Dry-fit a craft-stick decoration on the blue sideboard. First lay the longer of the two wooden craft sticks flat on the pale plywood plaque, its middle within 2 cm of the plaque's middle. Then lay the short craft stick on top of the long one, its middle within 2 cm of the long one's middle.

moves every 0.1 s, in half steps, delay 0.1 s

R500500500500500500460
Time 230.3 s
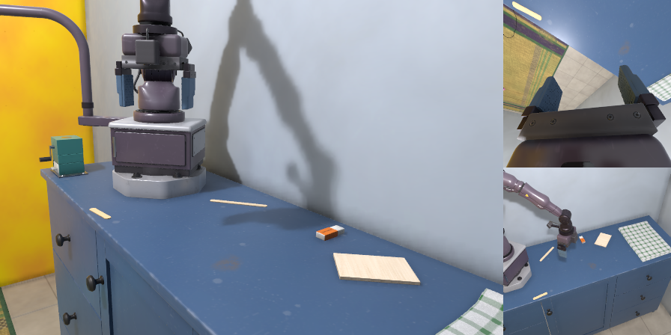C513 R461513413500600500599500489094e447423474

R508508511500492502460
R521522529501480504460
R536540553503464508469
R547556573504450509500
R555566584506440511500
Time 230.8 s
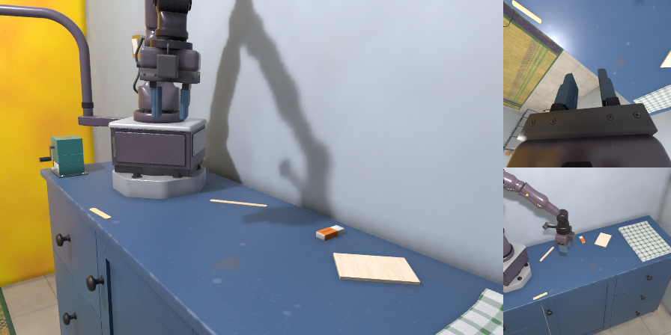C513 R466520421496600501599504509035e449423475

R556568586508438513500
R554570586510438512500
R554572586512438510500
R553574584514438510500
R551574582516438509500
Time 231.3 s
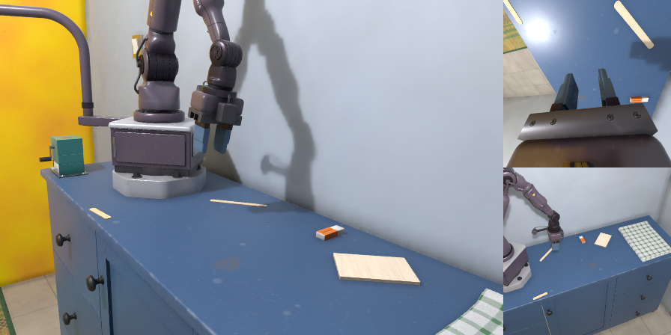C513 R481539445483599504576511564035e459426471

R550578578516438509500
R547582573518438509500
R541578560518444509500
R530568543516456507500
R519552527511472502500
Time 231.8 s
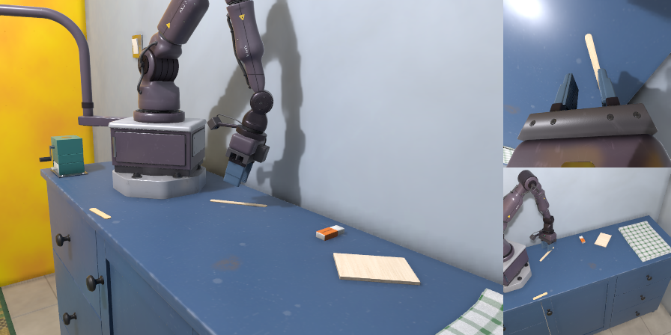C513 R494561464471595506529503596035e481441462

R508532511
R502514502500498500500
Re499504494
hold
hold
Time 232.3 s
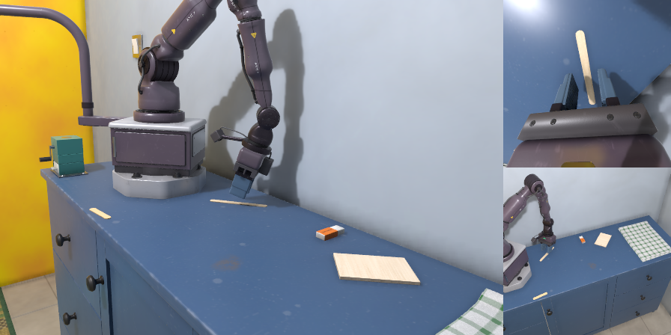C513 R496567466469595506521500598035e488449460

R500502500
R500510500
R500520498
R500520498
R502516500e504514489
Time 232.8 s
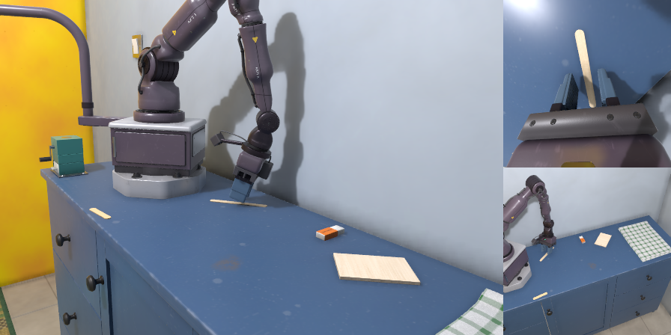C513 R495569466469595506521500598035e489451459

R502512500e500512486
R500508500e498508488
R500504500e499504494
R500504500e500502498
Re502502500
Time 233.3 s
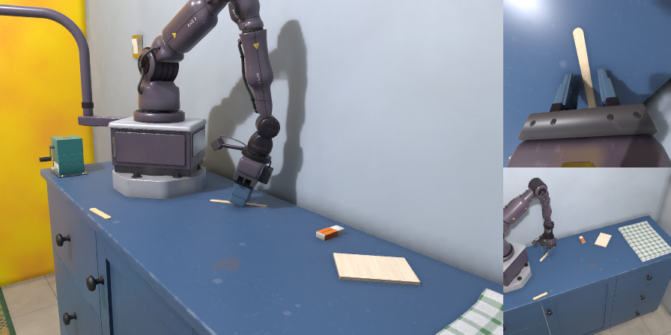C513 R496572466469595506521500598035e490454457

hold
hold
R500502500500500500465
hold
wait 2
R503490493502496498500
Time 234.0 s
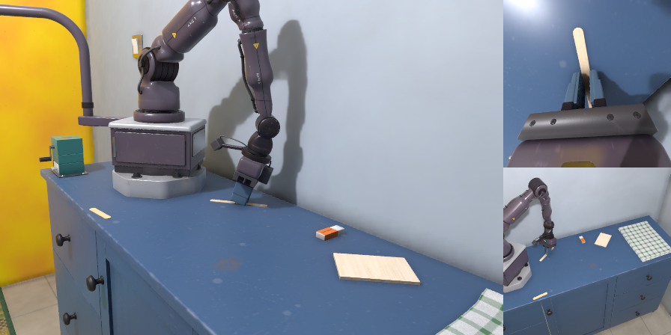C513 R496572466470595506521500598012e490454457

R507468484501486496500
R522450464503470493500
R543446433504450489500
R559454410504436487500
R566468401502432489500
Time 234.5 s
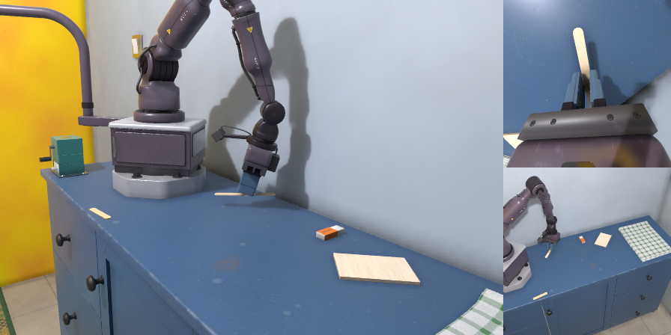C513 R501563458474597502498497600012e482448455

R567480399501432492500
R571486398499432492500
R573492398497432492500
R576498399495430495500
R576502401493430497500
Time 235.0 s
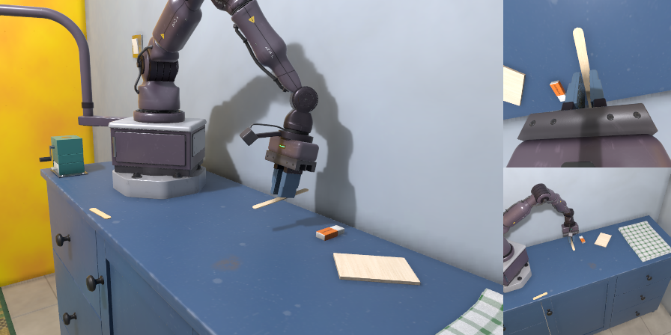C513 R520557430485598490439499579012e477454446

R578506401491430497500
R578512403492432499500
R581520406490432502500
R576528413488434502500
R568536425487440504500
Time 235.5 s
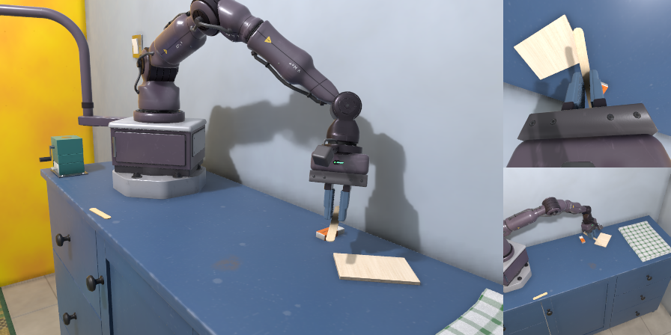C513 R541559403496597477404502526012e483473439

R549542447489454504500
R530542472492472501500
R514536489
R506524497
R504514501500498500500
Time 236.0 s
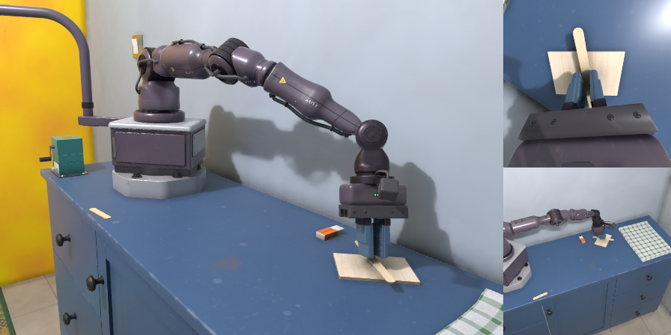C513 R551568390502595469400500492012e491493441

hold
hold
hold
R500500500500500500520
hold
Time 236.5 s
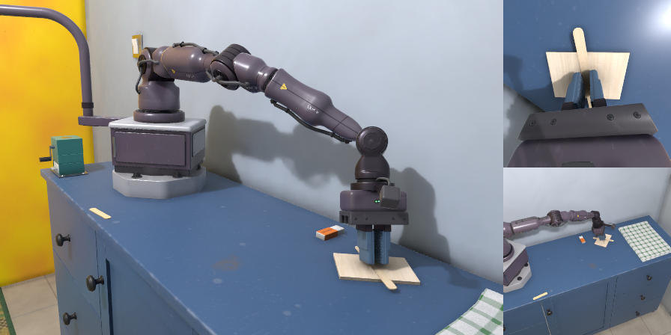C513 R552570390503595469400500491012e491495441

hold
hold
R492488501502504498500
R481470505504512497500
R458458514506526497500
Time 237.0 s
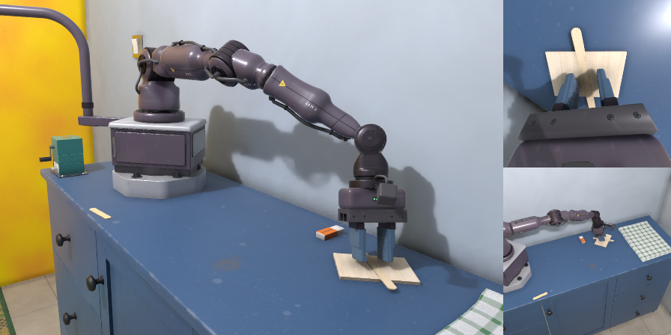C513 R550568390503595470400501493032e490493441

R427458525509540494500
R402464532513550494500
R391472536513556494500
R389480538513558496500e428422493
R387486540512558498500
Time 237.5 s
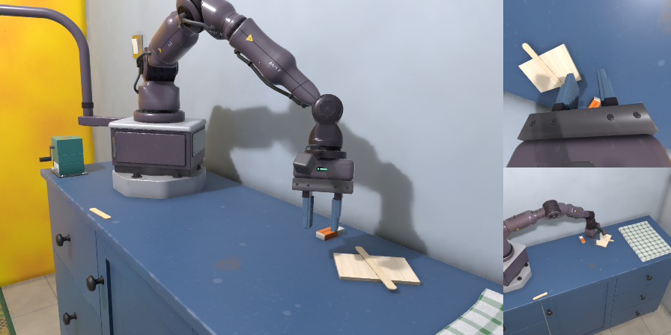C513 R528559398498598479406505535032e476470436

R388490542512558498500
R386492543510558498500
R386494543510558500500
R388496544511558502500
R388498546509558505500
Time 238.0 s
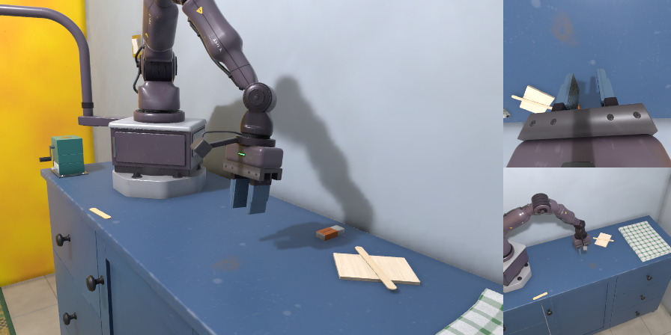C513 R497556409491599491438501578032e460453438

R388500546507558507500
R388502546507560507500
R390502546508560509500
R391504548506560511500
R391506548504560511500
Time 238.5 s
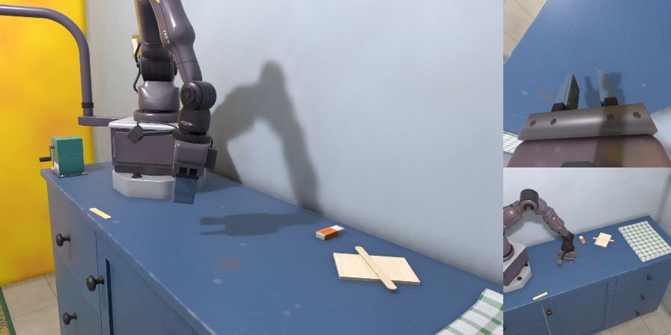C513 R467556422484599505489494599032e449443444

R391510548502558512500
R391512548503558516500
R393516547503560518500
R395522547501560518500
R404528543499554518500
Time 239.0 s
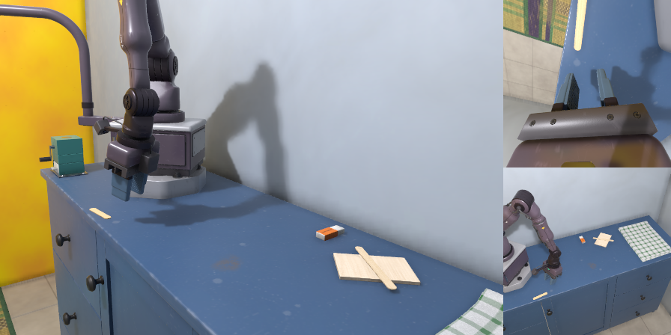C513 R437560435477596518545494589032e442440446

R425532534499544516500
R451532523500528512500
R477524510501512506500
R492514501
hold
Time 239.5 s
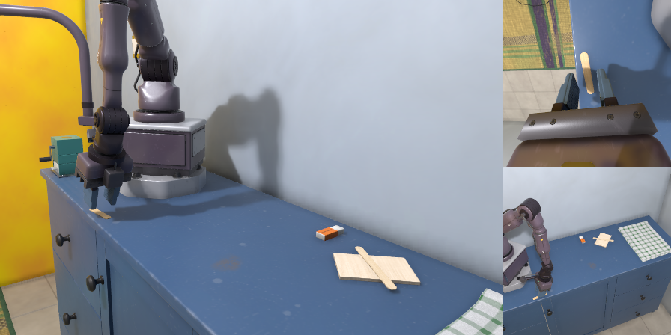C513 R422567442474593525569500572032e440447440

hold
R502500500
hold
R500504500
R502514500
R502518498500500498500
R502516498
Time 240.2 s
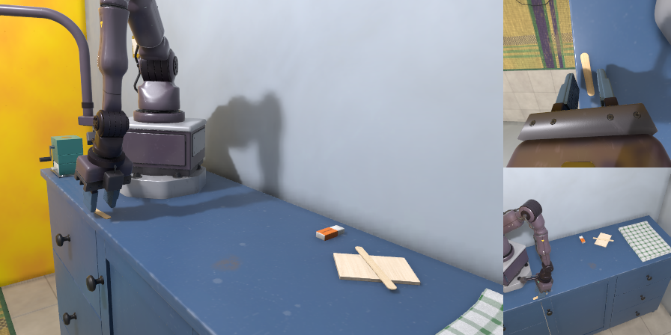C513 R422569442474593525569500572032e440449439

R500512500
R500508500
R500504500
R500504500
R500504500500498500500
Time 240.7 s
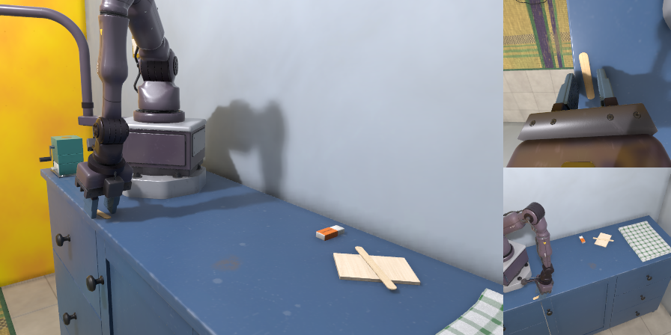C513 R422572442474593525569500572032e441451437

hold
hold
R500504500500500500468
hold
hold
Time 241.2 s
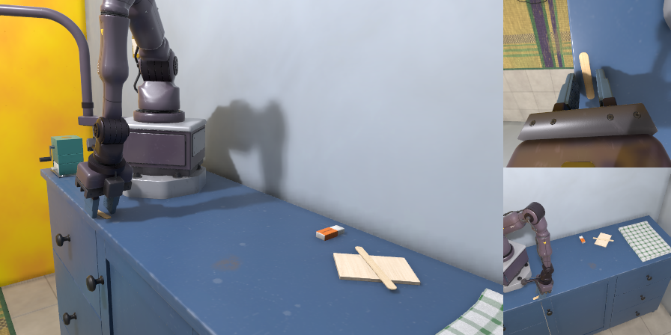C513 R423572442474593524568500573018e441451437

hold
R506494499500496500500
R517472493500488500500
R540452483500472500500
R571448467500454500500e535456538
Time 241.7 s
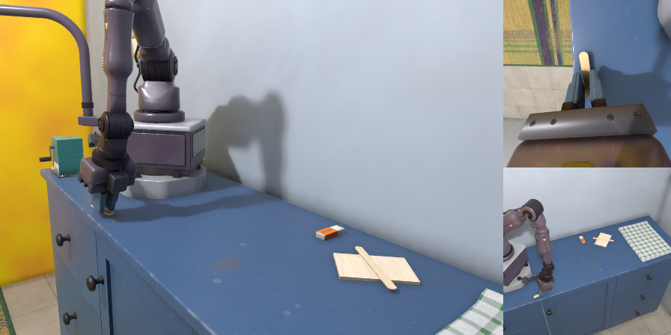C513 R425567441473594522563500577012e442449439

R596456457502442502500e544468533
R607466453500436500500
R613476452500436500500
R615482449500438500500
R615488449500438500500
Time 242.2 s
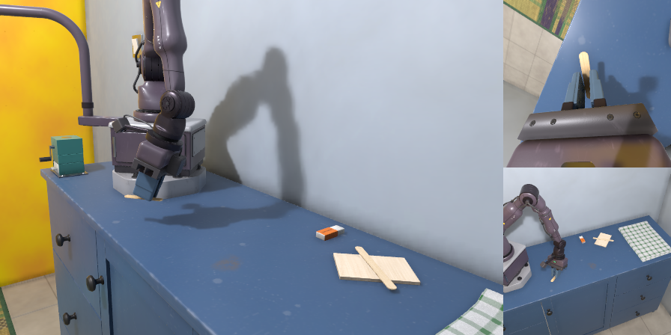C513 R453558428464593505512500599012e454441447

R613492452500438498500
R615494451500438498500
R617494451500438500500
R618498453500438500500
R618500453500438498500
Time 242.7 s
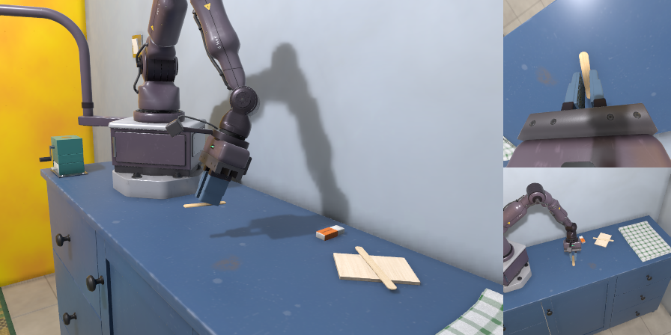C513 R485555415467593484455499589012e466446446

R618502453500440498500
R618504453500440498500
R620508454498438498500
R620512454498438498500
R620514456500440500500
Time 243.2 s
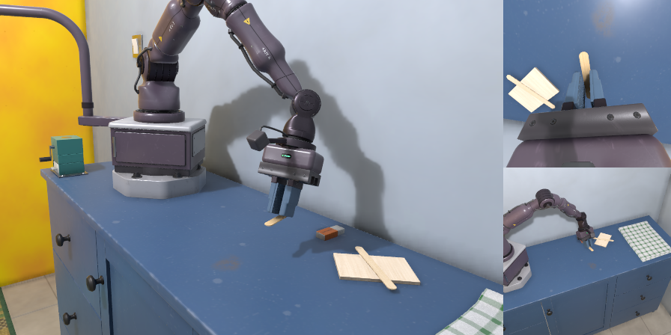C513 R518556403482593469413499549012e476458442

R620518456500440500500
R613524460500440498500
R601532464499444496500
R578538472498458498500
R546540482498476498500
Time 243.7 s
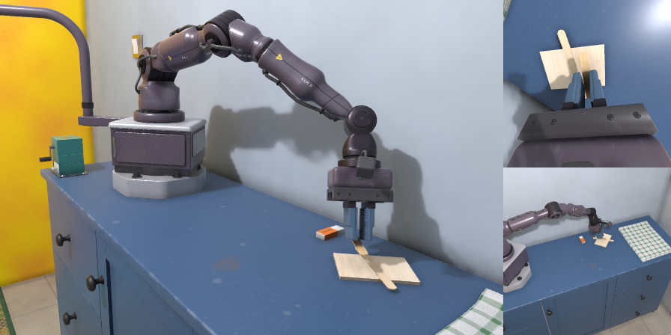C513 R547563392500594465400499498012e487480440

R521534490500490498500
R508522497
R502514500
hold
hold
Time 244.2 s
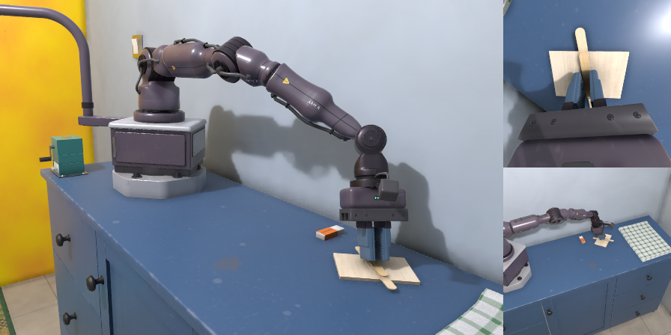C513 R552569391503593465400500491012e492492442

hold
R500500500500500500520
hold
hold
hold
R498490500
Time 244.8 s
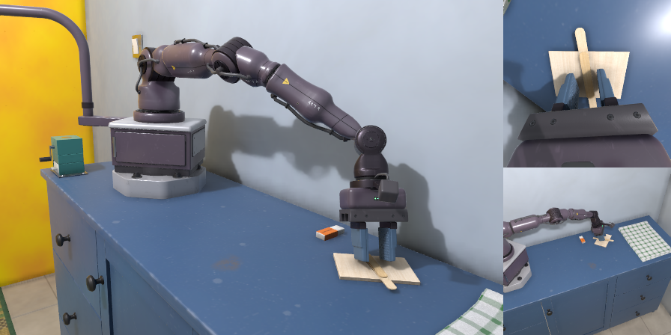C513 R552569391503593465400500491032e492492442

R496472503
R491450508
R480430516
R470422526
R462424535e455406500
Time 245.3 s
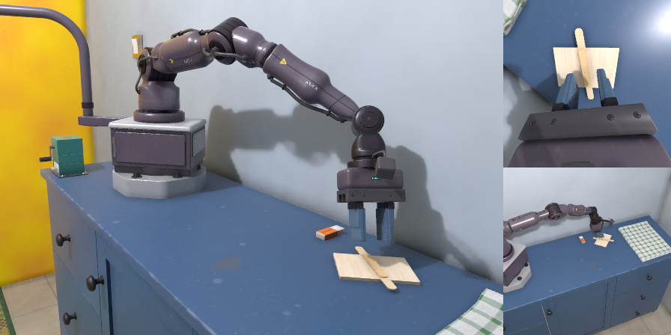C513 R550559393503593464400500491032e488480441

R460432538
R464446535
R470464528
R483480517
R494492509
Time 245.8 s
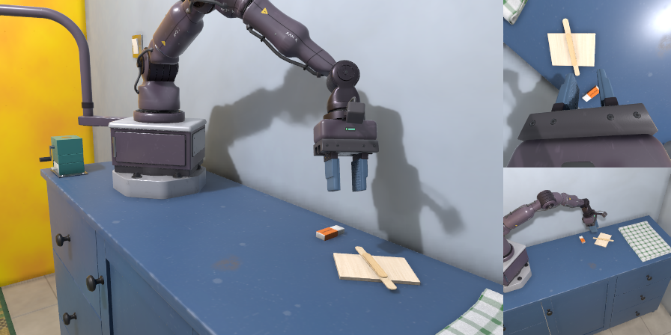C513 R540543401503593464400500491032e478459443

hold
hold
R500500500
hold
hold
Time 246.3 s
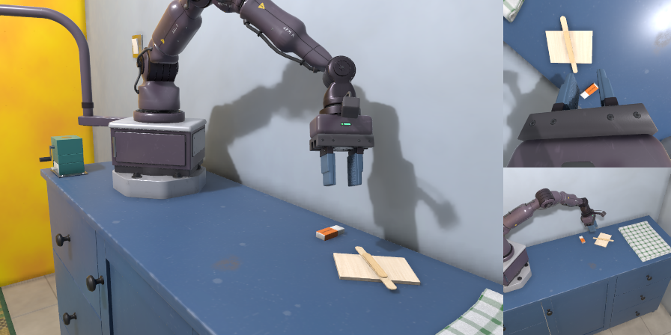C513 R539542403503593465400500491032e477458443

hold
hold
hold
hold
hold
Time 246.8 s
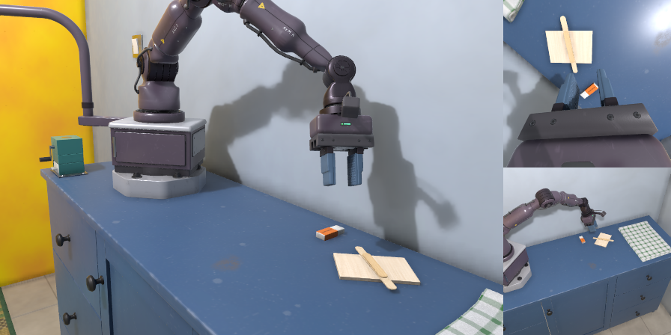C513 R539542403503593465400500491032e477458443

done
